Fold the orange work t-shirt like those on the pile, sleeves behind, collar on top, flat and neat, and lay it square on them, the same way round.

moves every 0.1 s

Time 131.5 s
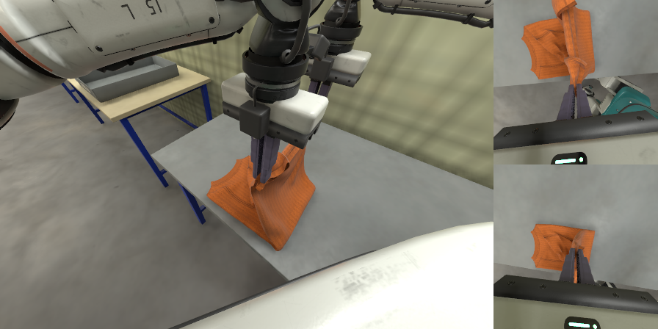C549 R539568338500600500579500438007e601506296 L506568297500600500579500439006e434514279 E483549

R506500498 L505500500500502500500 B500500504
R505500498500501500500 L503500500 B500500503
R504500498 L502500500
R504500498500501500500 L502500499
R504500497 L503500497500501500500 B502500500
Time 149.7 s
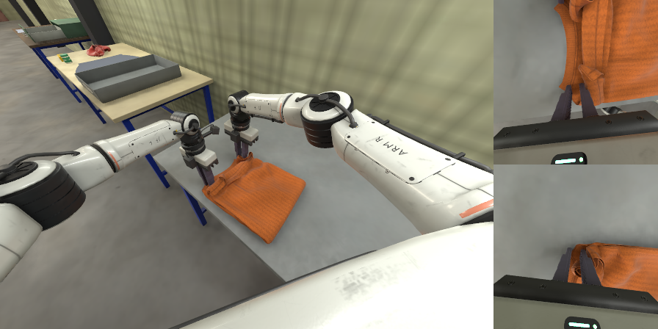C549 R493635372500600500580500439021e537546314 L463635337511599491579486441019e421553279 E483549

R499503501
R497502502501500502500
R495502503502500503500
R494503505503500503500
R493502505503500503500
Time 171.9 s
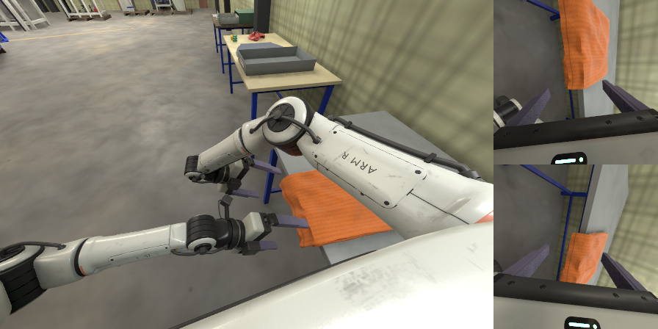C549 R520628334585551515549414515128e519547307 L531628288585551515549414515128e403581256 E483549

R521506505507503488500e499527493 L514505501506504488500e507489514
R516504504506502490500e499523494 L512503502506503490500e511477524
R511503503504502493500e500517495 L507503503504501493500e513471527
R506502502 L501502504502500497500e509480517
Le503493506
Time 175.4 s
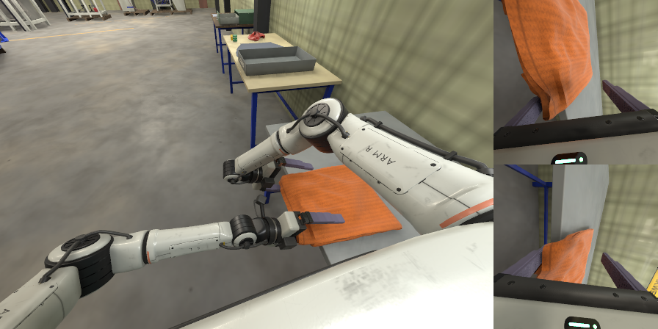C549 R549627339592536514536407505128e538549314 L558627292592536514536407506128e425586263 E483549

R499486500e500487502 L500486500
R500489500e498487501 L500488499
R500492500e501493501 L500492500
R500496500e501496500 L501496500
Re499500500
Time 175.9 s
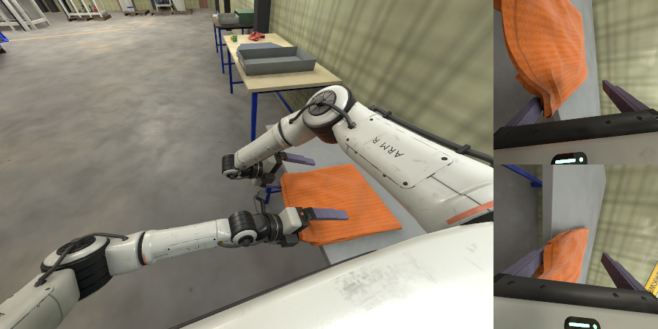C549 R549622339592536514536407505128e538544315 L558622292592536514536407506128e424587262 E483549

hold
hold
hold
hold
hold
R498502500500499500460 L498502500500500500460
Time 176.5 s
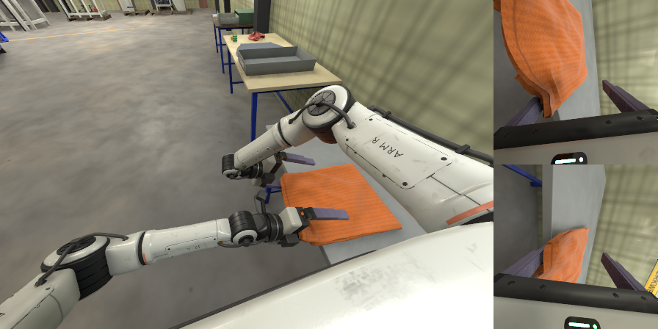C549 R549621339592536514535407505128e538544315 L558622292592536514535407506128e424587262 E483549

R496505499500499500460 L497505500500500500460
R493509498500500500460 L496508499500500500460
R491511498 L495511499
R490511498500500500460 L494512499500500500460
R490511498500500500460 L494511499500500500460
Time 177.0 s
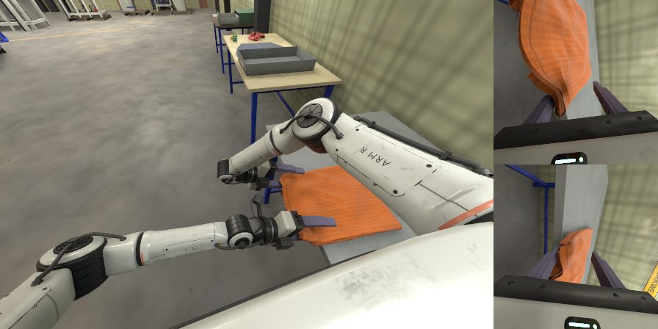C549 R545627338592536514535407505067e534549313 L555627291592536514535407506073e422586262 E483549

R492509499500500500475 L495509499500500500468
R495507499 L496506500
R497504500 L498503500
hold
R500500500
hold
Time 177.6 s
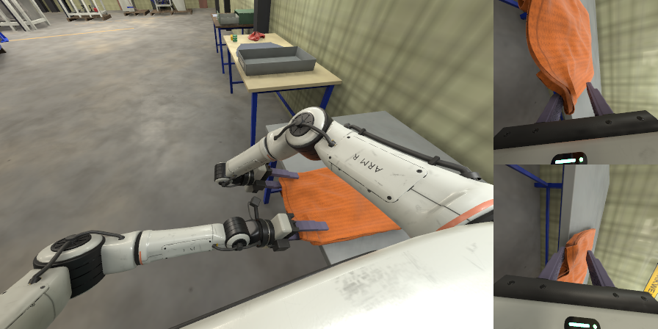C549 R542629338592536514535407506052e531553311 L554629291592536514535407506052e421585262 E483549

hold
hold
R502499500 L501500500
R504499501 L502500500
R506499502 L502500500
R508499501 L502499500
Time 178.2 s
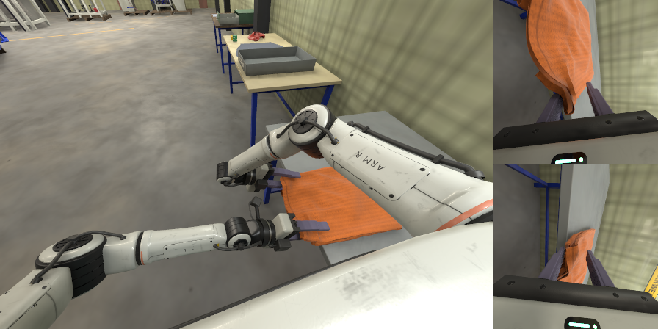C549 R544629339592536514535407506052e532552312 L555629291592536514535407506052e422585262 E483549

R507499501500500501500 L502499501
R505499501 L502499501
hold
R501500500
hold
hold
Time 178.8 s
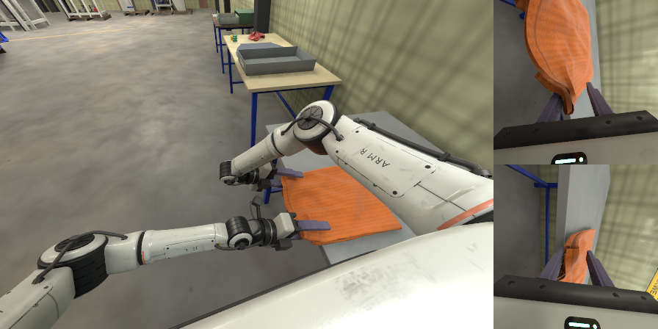C549 R546629339592537514536407506052e535550313 L555629292592536514535407506052e423586262 E483549

R498502500500500500494 L499502500501501501494
R496505500 L497505499
R494508499500500499500 L496507499500500500500e499492506
R493509498 L495509499e499491507
R494508499 L496508499500500500494
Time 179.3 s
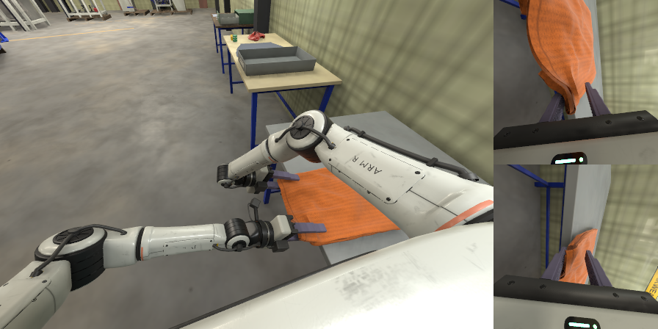C549 R544632338592536514535407506046e532554311 L554631291592536514536407505046e422583265 E483549

R495505500500500500494 L497506499
R497503500 L498503500500500500494
R499501500500500500494
R500500500 L500500500500500500494
R500500500500499500494
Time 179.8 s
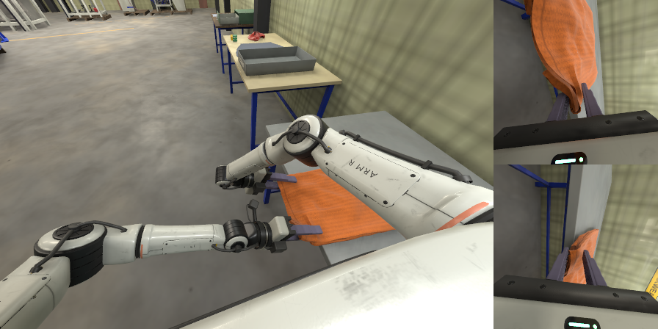C549 R543633338592535514535406506028e530556310 L553633291592536514535407505028e422581266 E483549

L500500499500500500494
R500500500500500500494
L500501500500500501494
R500500500500500500494
L500499500500500500494
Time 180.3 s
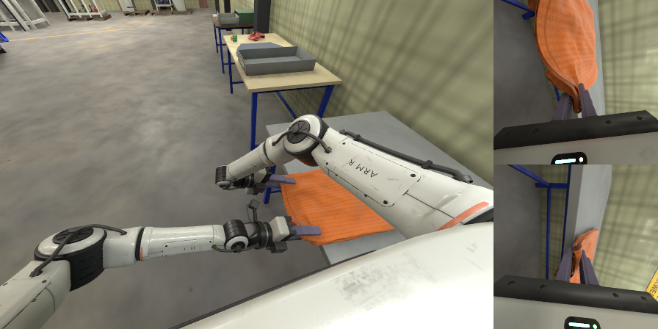C549 R543633338592535515535406506016e530556310 L553633291592536514536407505011e422583265 E483549

R500500500500500500494 L500500500
L500500500500500500497
R500500500500500500497 L500500500
L500500500500500500497
R500500500500500500497
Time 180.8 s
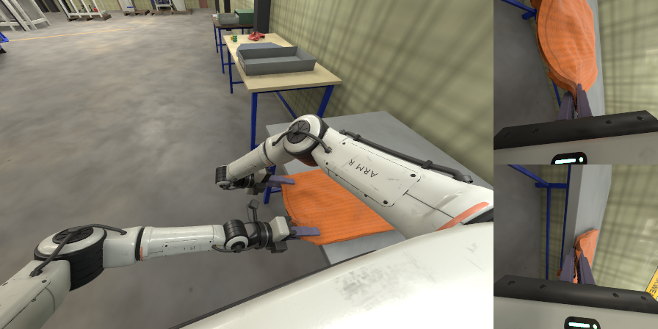C549 R543633338592535515535406506006e530556310 L553633291592536514536407505006e422582265 E483549

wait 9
Le502489508
Le502489509
Le503489509
Le503488509
R500499500500500502500 L499499500500500501500e502487511
R499497500500500503500 L499497500499500502500e501486510
R499493500500500505500 L499493499499500505500e500488508
R498490500499501508500 L498491500498500507500e499491506
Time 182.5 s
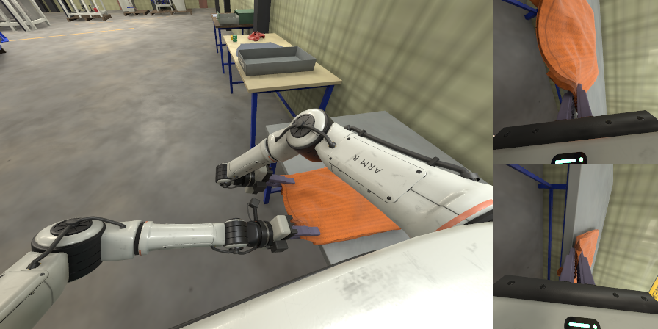C549 R542632338591539515539408506006e532552312 L552632291590540514540408505006e422579268 E483549

R498487500498501509500 L498490500498500508500e499490507
R498487499499500509500 L498489499498500509500e501488508
R498487500499500509500 L498488499498500509500e502485509
R498486500499500509500 L498488500498500508500e503483510
R498486500498501509500 L497488499499500509500
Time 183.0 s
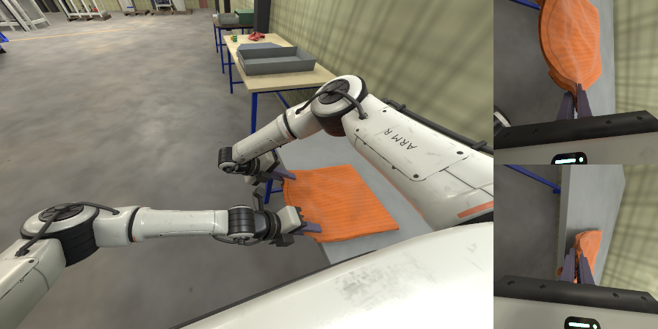C549 R541624338582555514554417508006e542539316 L551626291583555513554416508006e423571272 E483549

R498486499498501509500 L497488499499500509500
R499487499499500509500 L498488499498500509500
R499487500499500509500 L498487499498500509500
R498486500498500509500 L498487500498501509500
R498486500498500509500 L498487500498501509500
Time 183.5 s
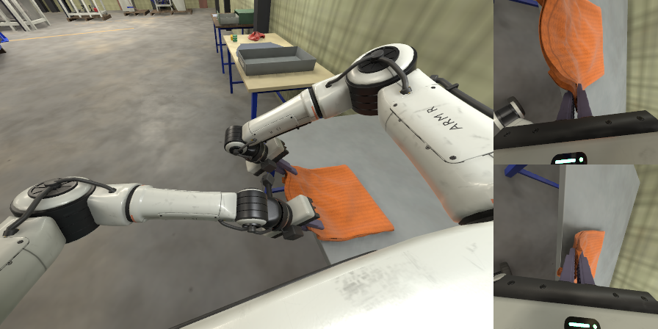C549 R540617338571569512568428510006e554529317 L550619291572568511568427510006e427560278 E483549

R499486500498501509500 L498486500499500510500
R499485500498501509500 L498485499499500510500
R498484500499500509500 L498484499498500509500e513474507
R498483499499500509500 L497484500498500509500
R497481499498500509500 L496482500498500509500
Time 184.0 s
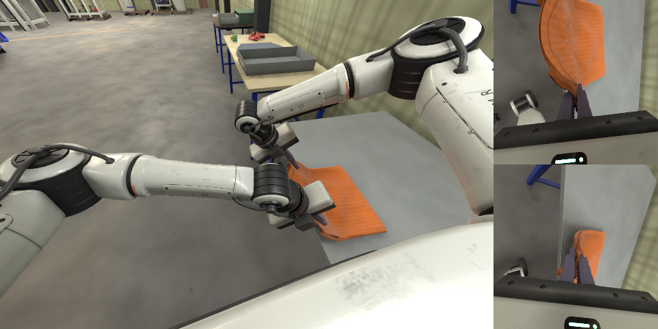C549 R539608338558581510580441512006e566521315 L548610291559580509579440512006e434547282 E483549

R497479499498500509500 L496480499498500510500
R496477500498500510500 L495477499499500510500
R495475499498500510500 L495475499499500509500
R495474499499500509500 L494474499498500509500
R495474499499500509500 L493474499498500510500e514473499
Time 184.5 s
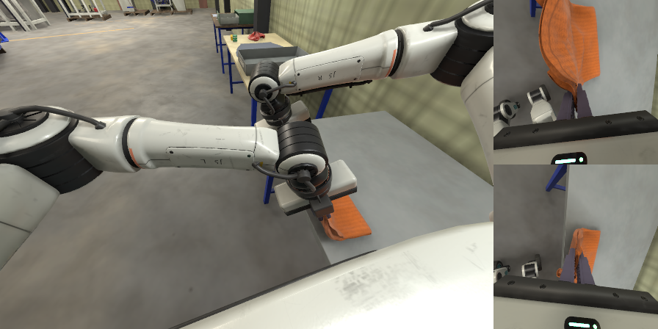C549 R537595337543590508589456514006e578515311 L545597290544590506589456514006e441534283 E483549

R494474499498500508500 L494475498499500509500e512469497
R494475499498501507500e509489493 L494475499499500507500
R493475499499501506500 L493475499499500506500
R493474500499500505500 L492475500499500506500
R493475499499500505500 L492476500499500506500
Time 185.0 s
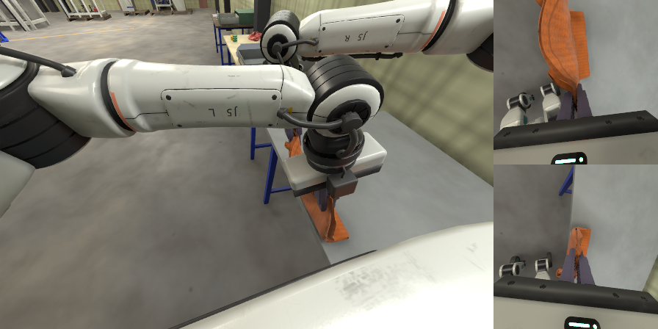C549 R534581337531595505594469514006e583509307 L541584290531595505594468514006e445521281 E483549

R492476500499500506500 L492476500499500506500
R492477500499500506500 L491476499499501505500
R492477499499501504500 L490477499499501504500
R491478499499502503500 L488478500499502504500
R490478500500503503500 L487479499500503504500
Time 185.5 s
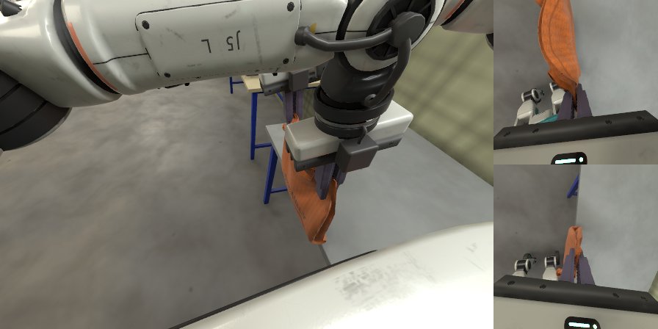C549 R529568336522597503597478513006e584506306 L536571289523597503596477513006e446513279 E483549

R491479500500503503500 L485479499500502503500
R490479499500503503500 L484479499499502503500
R490482500500502503500e493490497 L485482500499503503500
R492486500500502502500e494489496 L488487499
R496492500e496492497 L493492499500501502500
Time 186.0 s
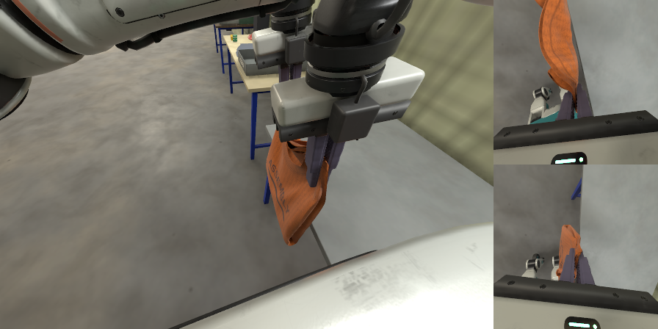C549 R524558336518598502598482509006e580500304 L529561289519598501598481509006e443508277 E483549

R498497500500501501500
R500499500 L500500500
hold
hold
hold
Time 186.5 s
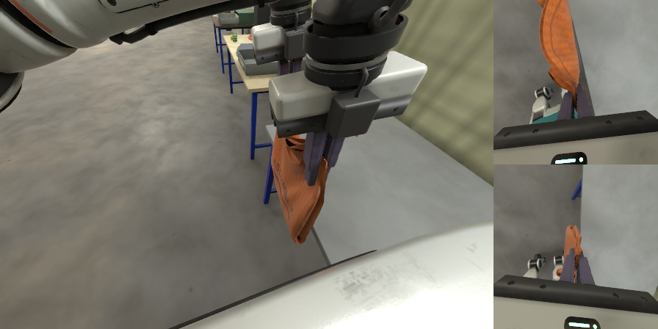C549 R524557336517599502598483508006e580500304 L528560289517598501598483508006e443508277 E483549

hold
hold
hold
hold
hold
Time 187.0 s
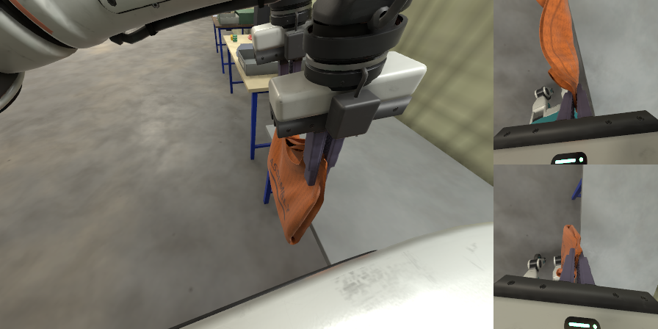C549 R524557336517599502598483508006e580500304 L528560289517598501598483508006e443508277 E483549

hold
hold
hold
hold
hold
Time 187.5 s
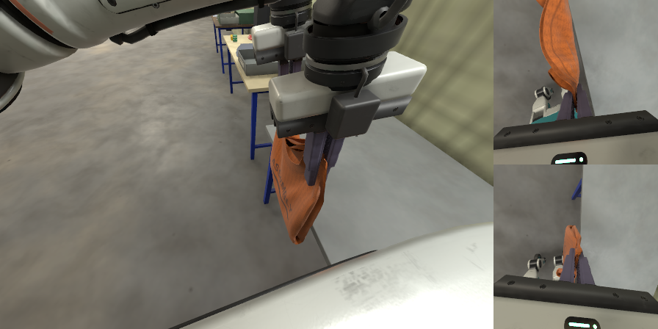C549 R524557336517599502598483508006e580500304 L528560289517598501598483508006e443508277 E483549

hold
R498498500499502501500 L494497500501502501500
R496495501499504502500 L488494500501504501500
R494491501499507502500 L482491500501507502500
R493489501499509503500 L478490500501509503500
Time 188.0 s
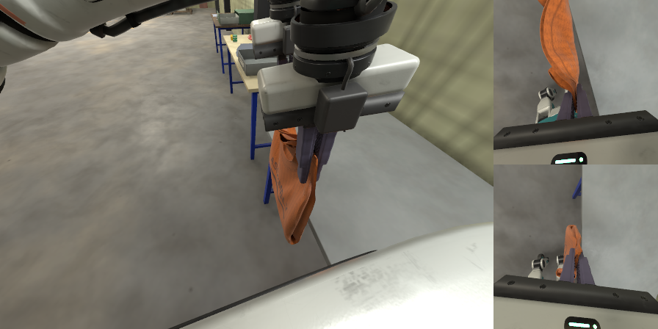C549 R523555337515599500599485504006e579499304 L524558289517599502599483504006e439507277 E483549

R492489502499510504500 L476489500502510504500
R492490502499510504500 L476490500502510504500
R492490501499510503500 L476491501501510504500
R493491501499510503500 L476491502501509504500
R493492500499510504500 L476491502502509504500
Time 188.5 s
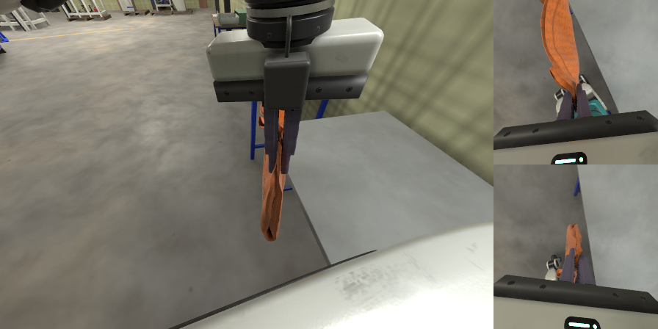C549 R518550337509600496598490485006e576498304 L511552290511599502598490485006e432505275 E483549

R493493499499510504500 L477492502502510504500e486494495
R493494499499510503500 L478494503502510503500e484490492
R493494499500510503500 L478495504502510503500
R493495500500510503500 L478495505502510503500
R494496500500510504500 L478496506502510503500e484495493
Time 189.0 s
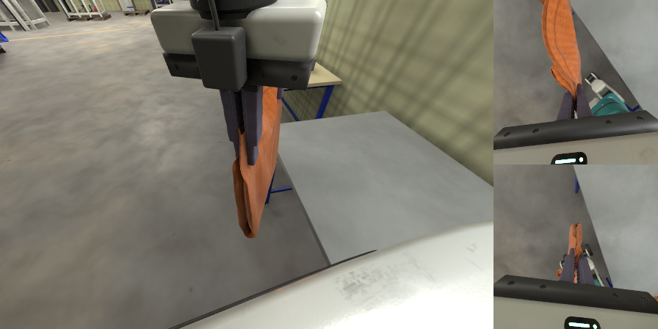C549 R514546337501600494594497465006e576497303 L497548292505600505594497465006e423502272 E483549

R494496499501510503500 L478496507502510502500e483491490
R494495498501510503500 L478496507502510502500e484495491
R493496498501510503500 L478496506503510503500e485499493
R494497499501510503500 L478497507503510503500e485496492
R494497499500510504500 L479497508502510502500e485493490
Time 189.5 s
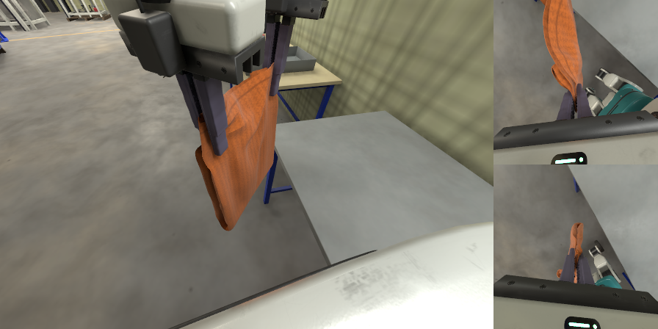C549 R511544336494600496585503448006e578496302 L485547296503600509585503447006e414500268 E483549

R494497498500510504500 L480497508502510502500e486496491
R493497498501510503500 L480497508503510503500
R493497499501510503500 L479497508503510503500
R493497498501510503500 L480497508502510502500e486499491
R493497497501510503500 L481497507502510502500e487495488
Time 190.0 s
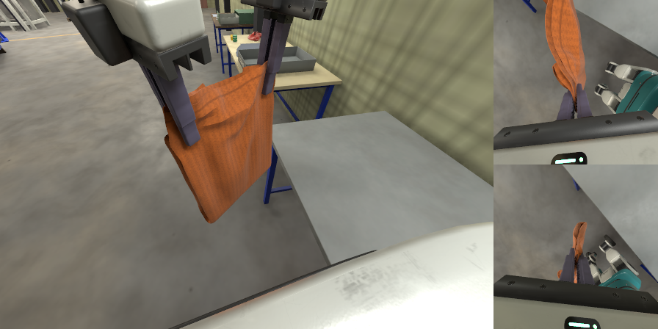C549 R507543336488599499575508434006e579495301 L475545300501599513575508434006e406499263 E483549

R493497497501510503500 L481497507503509502500e487498490
R493498496502510503500 L481497507504509502500e486502492
R492498496502509503500 L482497507504510502500
R492497495502509503500 L482498507503510502500
R492497494503510503500 L482498507503510501500
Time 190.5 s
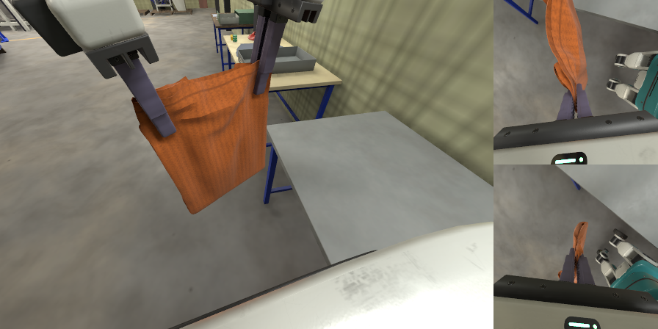C549 R503541333482598505560515421006e581493299 L463544304501598519559515421006e399500259 E483549

R492498493503510502500 L483498507504510501500
R491498493502510502500 L483498506504510502500
R491498492502509503500 L483498506504510502500
R491498492503509503500 L483498507503510501500
R491498491503510503500e500490492 L484498507503510501500
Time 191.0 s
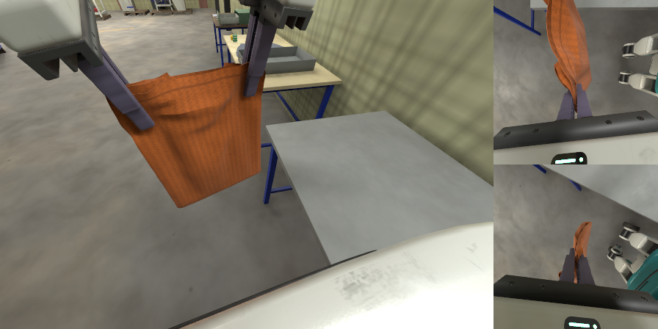C549 R498540329480597514543522413006e582490296 L454543308503597525543522412006e391504255 E483549

R491498491503510503500 L484498507504509501500
R492498491502509502500 L485498506504509502500
R493499492502507502500 L488499505503508502500
R494499494501505502500 L492499504502506501500
R497499497500503501500 L496499502
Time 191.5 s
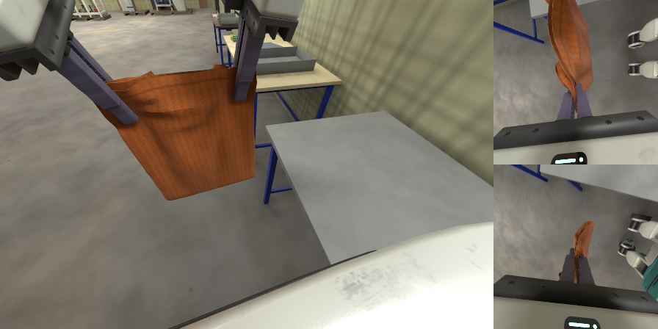C549 R494540325479595521530527408006e581486293 L447542311505595530529527408006e386507251 E483549

hold
L500500500
R501500500
hold
hold
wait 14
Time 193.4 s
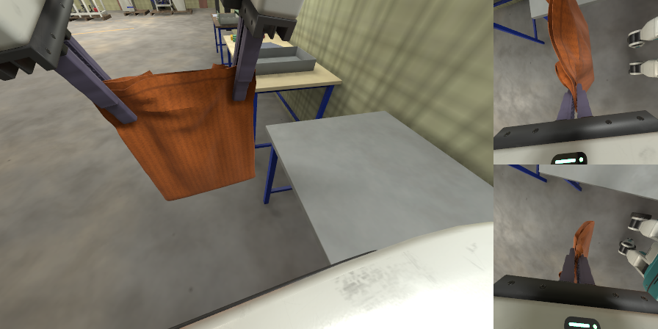C549 R494540325478595521528527408006e581485293 L447542311505595530528528408006e386507251 E483549

B495500499
B486500499
B477500498
B469500498
B461500497
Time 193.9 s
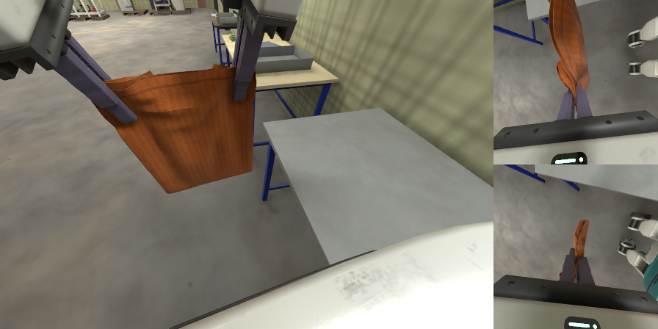C549 R494540325479595521528527408006e581485293 L447542311505595530528528408006e386507251 E483549

B454500497
B447500496
B442500496
B438501495
B435501495
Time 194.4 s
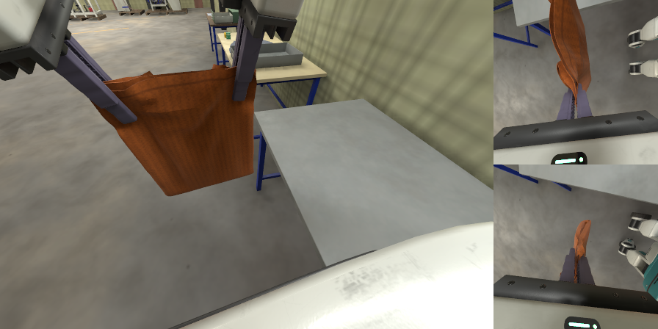C549 R493540325478595521528527408006e581485293 L447542311505595530528528408006e386507251 E483549

B433500495
B432500495
B432500495
B434500495
B436500495
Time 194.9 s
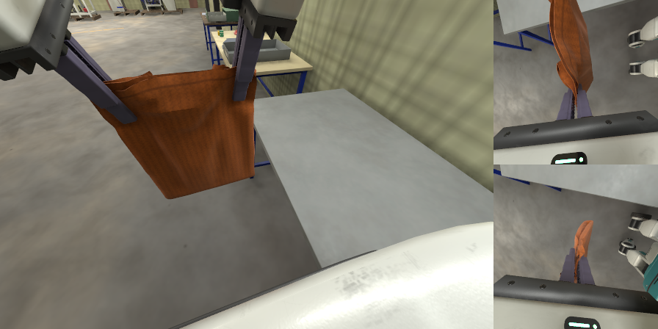C549 R493540325478595521528527408006e581486293 L447542311505595531528528408006e386507252 E483549

B440501495
B445501496
B451500496
B458500497
B465500497
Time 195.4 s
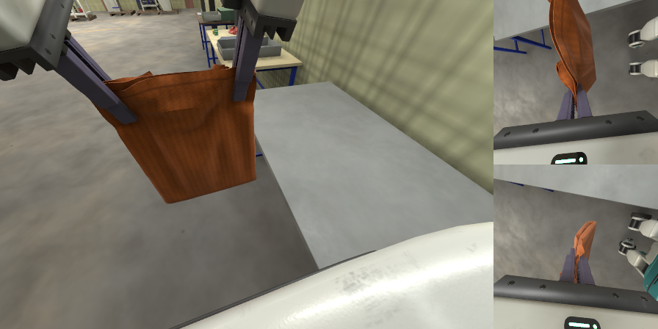C549 R493539325478595521528527408006e581486293 L446542311505595531528528408006e386507252 E483549

B473500498
B481500499
B490500499
B498500498
B501500494
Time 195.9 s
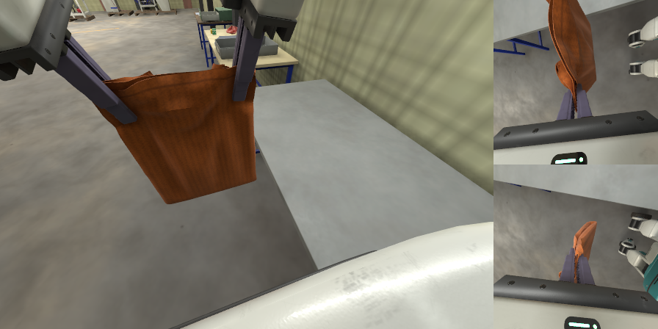C549 R493539325478595522528527408006e581486293 L447542311505595531528528408006e386507252 E483549

B500500488
B499500481
B500500475
B500500469
B500500463
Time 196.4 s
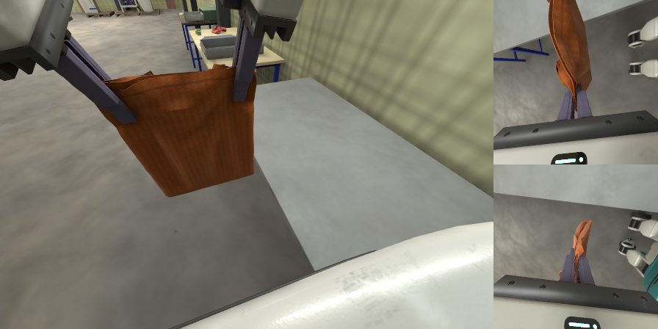C549 R494540325478595521528527408006e581485293 L447542311505595530528528408006e386507251 E483549

R501500500 L501500500500501500500 B499500457
R501499499501501500500 B500500452
R501499500 B500500447
L500500501 B500500442
B500500437
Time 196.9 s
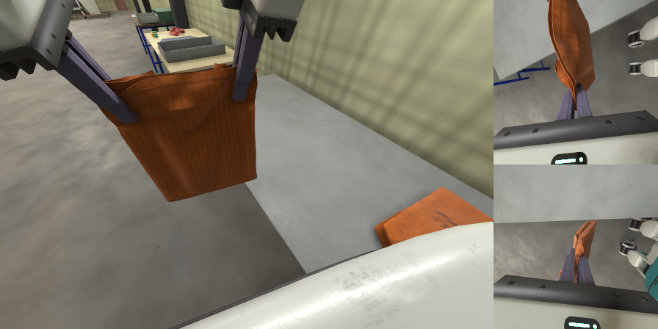C549 R494539325479595522528528408006e581485293 L447542312506595530528528408006e386507251 E483549

B500500433
B500500430
B500500427
B500500424
R501500500 B500500421
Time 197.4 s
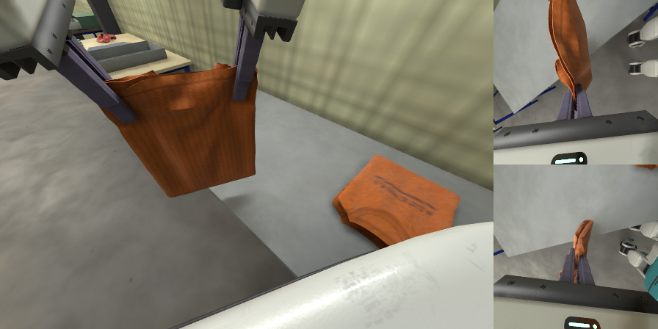C549 R494539325479595522528528408006e583485290 L447542312505595530528528408006e388507255 E483549

B500500419
R501500499500500500504 L501499500 B500500418
B500500417
B500500416
B500500417
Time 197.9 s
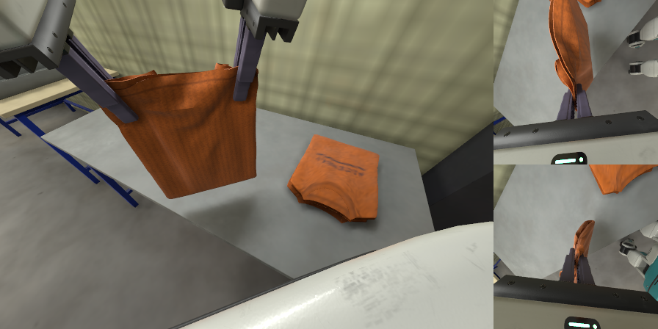C549 R494540325478595522528528408006e581485293 L447542312505595530528528408006e387507252 E483549

B500500418
B500500419
B500500420
B500500422
B500500424
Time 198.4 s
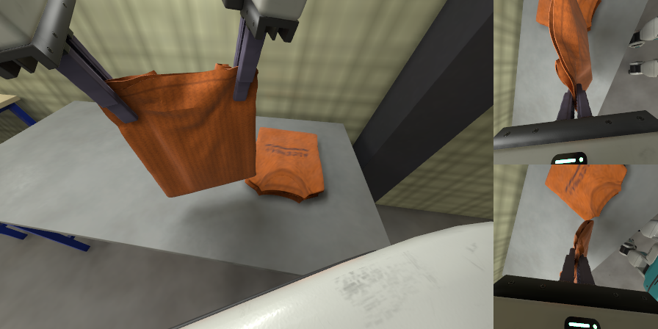C549 R494540325478595522528528408006e584485290 L447542312505595530528528408006e388507255 E483549

B500500428
B500500431
R499500500 B500500435
B500500439
L499500499 B500500444
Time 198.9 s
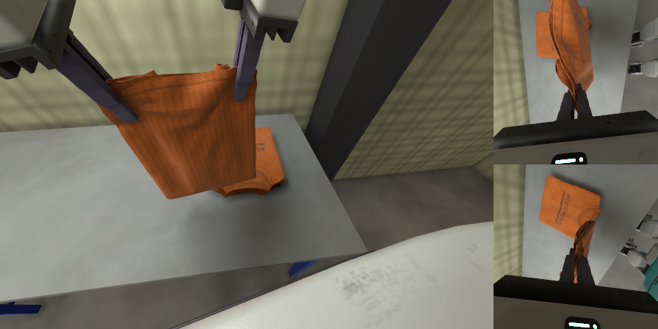C549 R494540325478595522528528408006e581485293 L447542312505595530528528408006e387507252 E483549

R500499500 B500500449
B500500455
B500500460
B500500465
R499500500 B500500471
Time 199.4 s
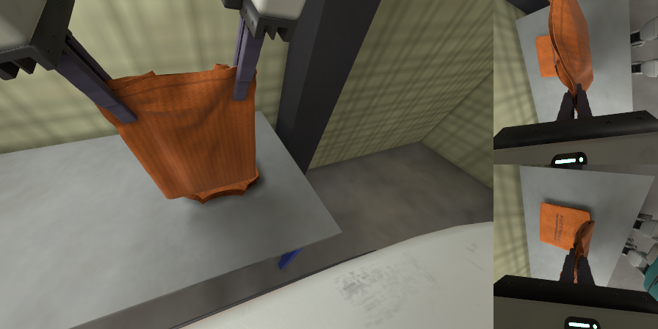C549 R494539325478595522528528408006e581485293 L447542312505595530528528408006e386507251 E483549

B500500478
B500500484
L499500499 B500500491
hold
hold
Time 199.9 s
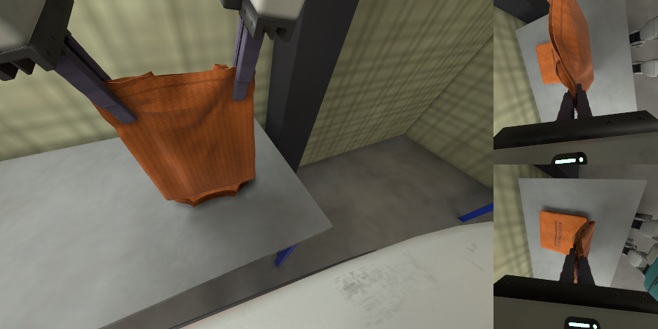C549 R494540325479595522528528408006e581485293 L447542311505595530528528408006e386507251 E483549

hold
hold
hold
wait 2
R499500505 L498500505501500500500
R497500511502500501500 L497499511
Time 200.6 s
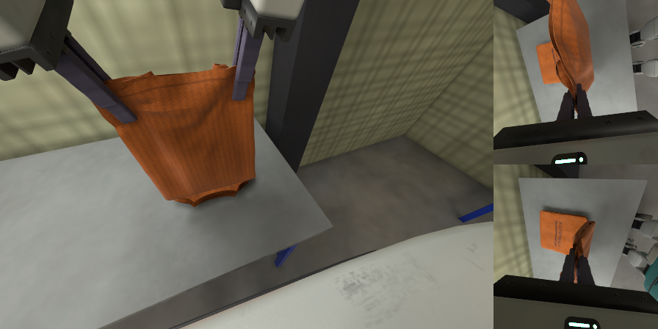C549 R494540325479595522528528408006e580485293 L446542312506595531528528408006e386508251 E483549

R494500517503500501500 L495499517502500501500
R493499522503500501500 L494499521503500502500
R493499524503500501500 L493499523504500501500
R493499524504501501500 L493499524504500501500
R493499524504501501500 L493499524503500501500
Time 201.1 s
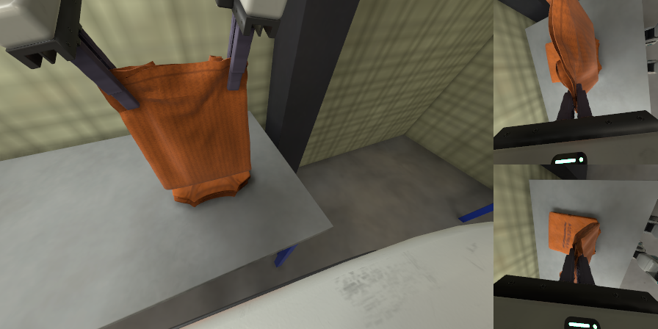C549 R490539337477593527528533410006e576487296 L443542324504593536528533410006e388508254 E483549

R493500523504500501500 L493499524504500501500
R493500524504500502500 L493499523504500501500
R492499523504500502500 L493499523504500501500
R493499523504500501500 L493499524504500501500
R493499524504500501500 L493500524504500502500
